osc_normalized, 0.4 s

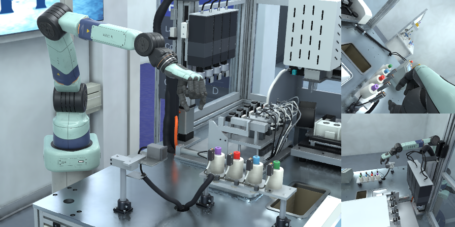R 595 345 299, 33 8 -94, 55 80 26, 16, tips 15 25 124, 15 68 125, 6 44 75, -10 40 66, -21 39 60. Camera 2182 -71 776, -93 20 -29, 21 98 2

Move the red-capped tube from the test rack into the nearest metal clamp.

[0.368, 0.442, -0.257, -0.248, -0.053, 0.404, 0.66, 0.000, 0.000, 0.000, 0.000, 0.000, 0.000, 0.000, 0.000, 0.000, 0.000, 0.000, 0.000, 0.000, 0.000, 0.000]
